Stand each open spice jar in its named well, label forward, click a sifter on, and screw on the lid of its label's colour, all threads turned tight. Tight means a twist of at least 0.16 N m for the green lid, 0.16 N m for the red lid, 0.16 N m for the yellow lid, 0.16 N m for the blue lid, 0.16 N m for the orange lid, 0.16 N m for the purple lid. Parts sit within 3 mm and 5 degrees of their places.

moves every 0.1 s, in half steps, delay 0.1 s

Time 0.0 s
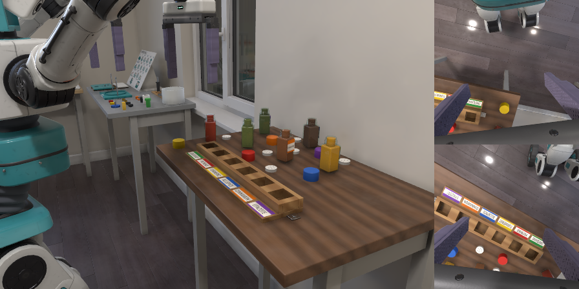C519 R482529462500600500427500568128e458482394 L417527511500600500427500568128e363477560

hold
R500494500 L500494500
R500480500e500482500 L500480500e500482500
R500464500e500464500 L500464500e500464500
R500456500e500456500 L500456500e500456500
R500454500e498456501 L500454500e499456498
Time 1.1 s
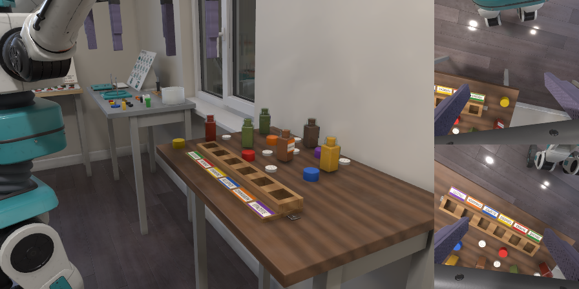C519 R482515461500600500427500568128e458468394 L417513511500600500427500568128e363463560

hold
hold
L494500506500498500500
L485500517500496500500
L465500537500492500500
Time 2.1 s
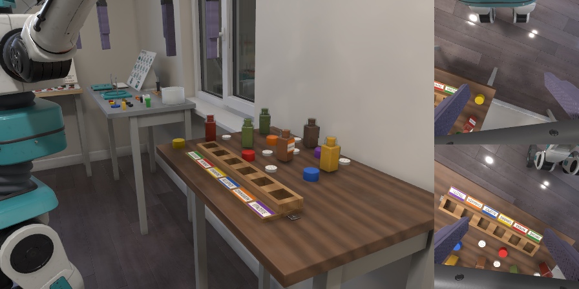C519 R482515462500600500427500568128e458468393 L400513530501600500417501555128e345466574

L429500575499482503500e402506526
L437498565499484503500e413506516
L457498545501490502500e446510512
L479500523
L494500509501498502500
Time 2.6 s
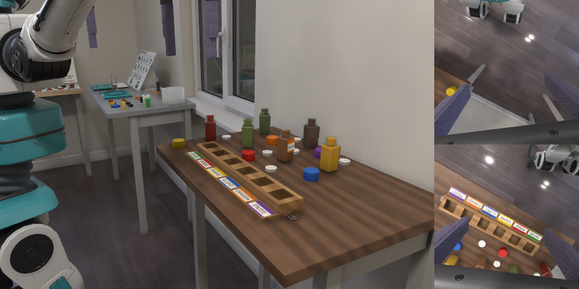C519 R482515462500600500427500568128e458468394 L384513547501600500410501544128e322469582

hold
hold
hold
B507500500
B520500500
B533500500
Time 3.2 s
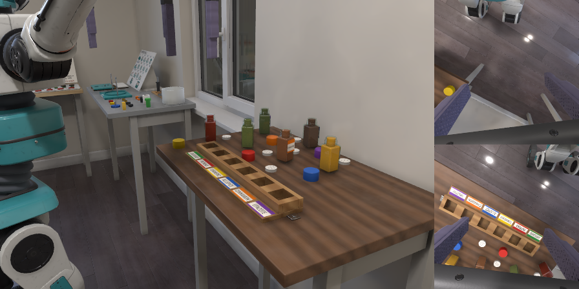C519 R483515462500600500427500568128e459468394 L384513548500600500410500543128e322469583

B544500500
B553500500
B558500500
B560500500
B558500500
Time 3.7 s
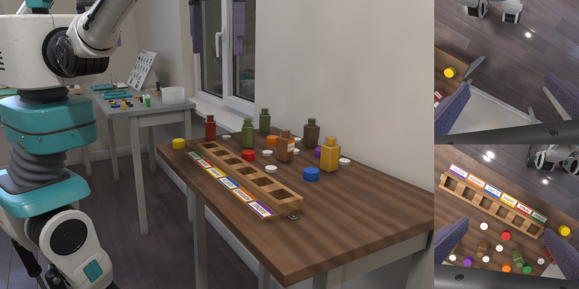C519 R500515481500600500427500568128e476468413 L401513567500600500410500543128e339469601

L500500500 B553500500
B545500500
B535500500
B523500500
hold
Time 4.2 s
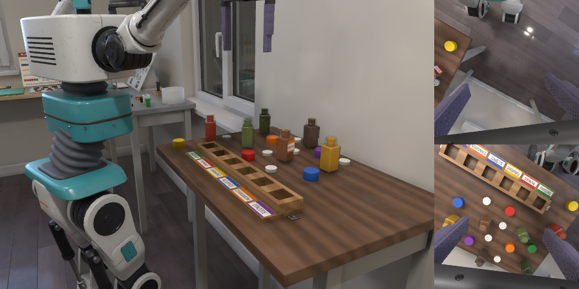C519 R519515501500600500427500568128e495468433 L421513588500600500410500543128e358469622

hold
hold
hold
hold
hold
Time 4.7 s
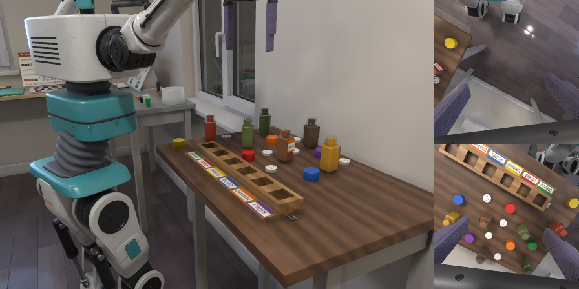C519 R520515502500600500427500568128e496468434 L422513589500600500410500543128e359469623

hold
hold
R502500499
R502502496500502500500
R505502492503506501500
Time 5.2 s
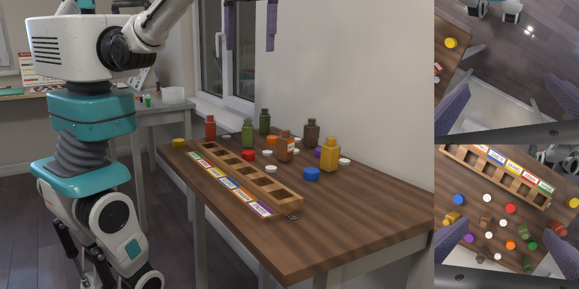C519 R521515502500600500427500568128e496468434 L422513589500600500410500543128e359469623

R508502487503508501500e496508486
R512504482503510501500e492508484
R513508480504512502500e494514480
R515510476507516503500e494520476
R516512473507518503500e492522474
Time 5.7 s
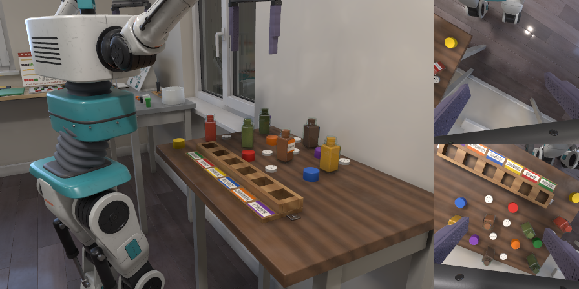C519 R523516498499600503433497574128e495471431 L422513589500600500410500543128e359470623

R516516473507518503500e494526473
R517520472508518505500e495530474
R516526473507518507500e497536473
R515530476507520507500e498538475
R515534478507520507500e499542477
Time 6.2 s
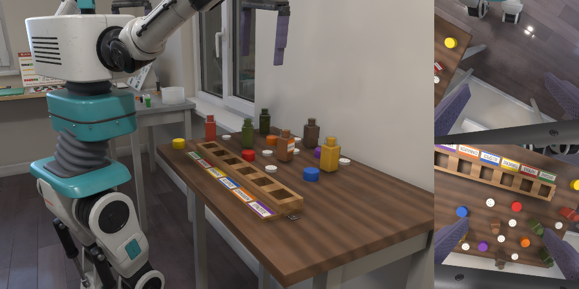C519 R528521491495599511447488584128e494480423 L422513589500600500410500543128e359470623

R512538485508518509500e502546482
R511540491507516510500e506544487
R508542497507514510500e511548491
R506544506507512510500e513552494
R504546514505510511500e518552502
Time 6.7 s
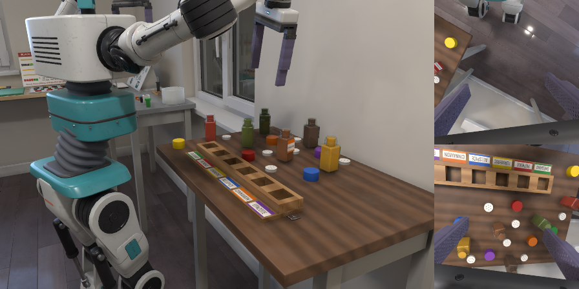C519 R531533488488597522465476590128e496495418 L422513589500600500410500543128e359469623

R503546519503510512500e523548509
R500542526502506511500e522544512
R499538534502504506500e524538515
R496536538499502506500e528534520
R497532540499500506500e530524528
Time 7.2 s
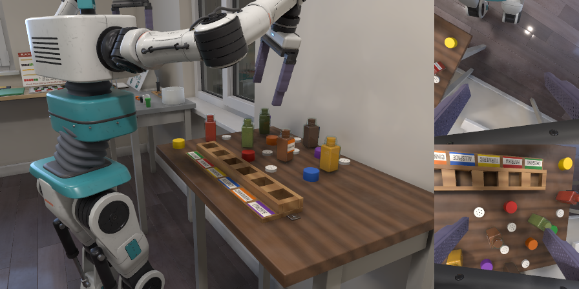C519 R531544494482595525473470592128e501505421 L422513589500600500410500543128e359470623

R499528542496500505500e530520531
R497522543494498502500e529516534
R499516542493498497500e527506535 Le500500500
R499514539492498495500e522498533
R504508538491498494500e524490537 Le499498498
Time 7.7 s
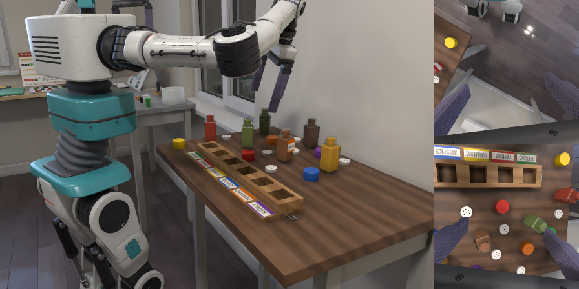C519 R531551505478595521473473593128e509510429 L422513589500600500410500543128e359469623

R502506532490498492500e520486535
R505502526490500492500e514484529
R507500522490500492500e513480527
R509496518491500489500e511478524
R510494515491500489500e508476519
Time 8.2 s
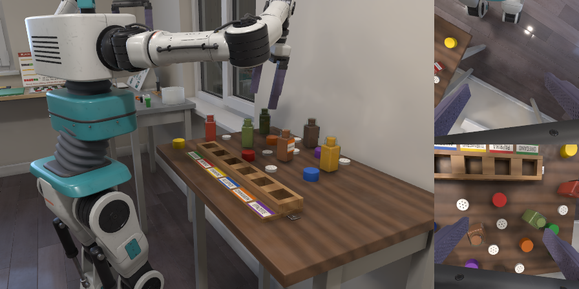C519 R532552513485598511471485594128e514506439 L422513589500600500410500543128e359469623

R511494510491500489500e507478517
R512494507492502488500e504480514
R510494505493502490500e502480511
R511492502495502492500e501482509
R510492501496502493500e501484509
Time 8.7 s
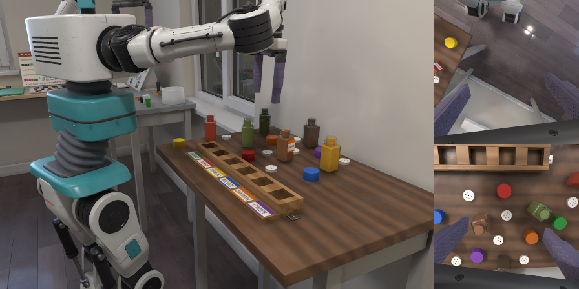C519 R535551516496600503471495595128e516500444 L422513589500600500410500543128e359469623

R507494500495502496500e501486509
R504496499498500497500
R503498501499500498500
R500500500
hold
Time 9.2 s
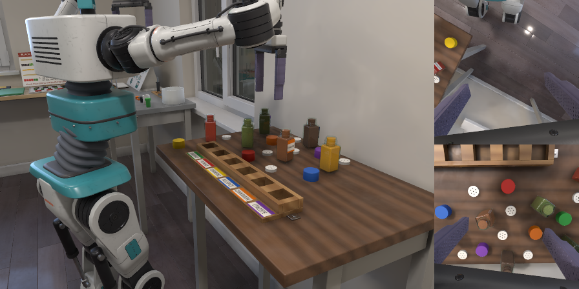C519 R537549516500600500472500596128e516497445 L422513589500600500410500543128e359469623

hold
R507500503500500500460
R518500510500500500460
R542502520500498500460
R566508531499498498460
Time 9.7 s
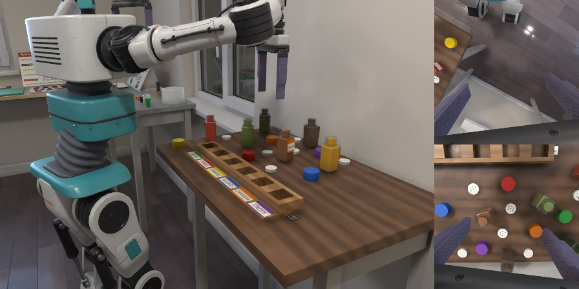C519 R540549518499600500472500596111e517497447 L422513589500600500410500543128e359469623

R580522538499498498464
R588536543e516496564
R592550542502498499500e515498574
R592558542
R586556540501498497500
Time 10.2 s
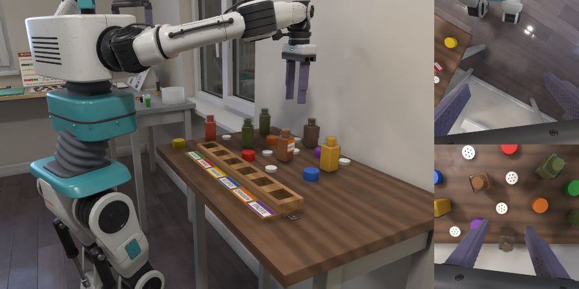C519 R563559529499600500470500595065e521495464 L422513589500600500410500543128e359469623

R573550536
R550534525501498497500
R528516513
R512506504
R504502502501500497500
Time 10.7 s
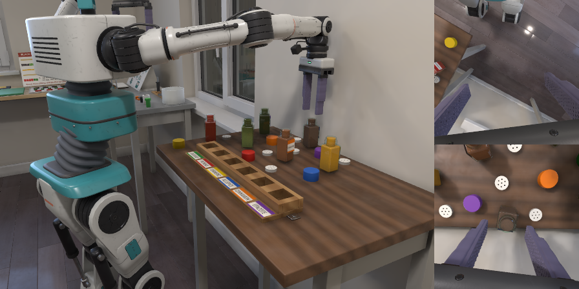C519 R577568535499600500468500595065e523500483 L422513589500600500410500543128e359469623

hold
hold
hold
R502506499
R500526500500502500500
R501550502500504500500
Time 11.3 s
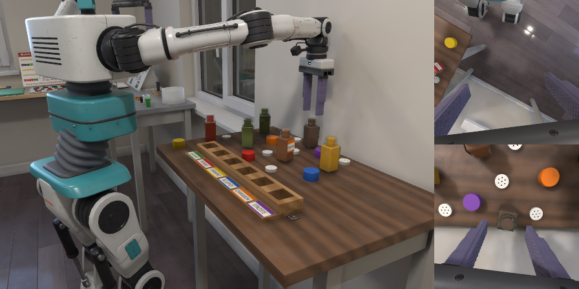C519 R577569536500600500469500595065e523501483 L422513589500600500410500543128e359469623

R501568502500504500500
R501574502500504500500
R501556502
R501532502502502499471
R498514501
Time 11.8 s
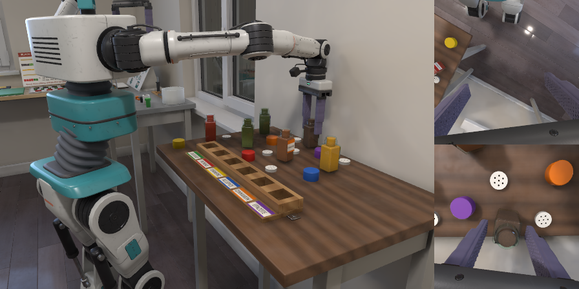C519 R577586536500600500472500596065e523508485 L422513589500600500410500543128e359469623

R499506498
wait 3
R500502500500500500492
R500500500
R499492498500502500500
R493480493500508500500
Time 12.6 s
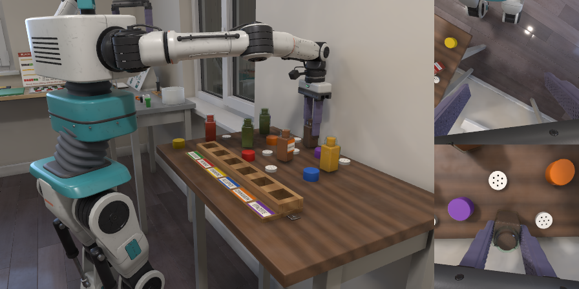C519 R577587536500600500472500596043e523509484 L422513589500600500410500543128e359469623

R477448477500530500500
R462418456500556500500
R443400435501580502500
R430396422501598502500e479458384
R424402416499604503500
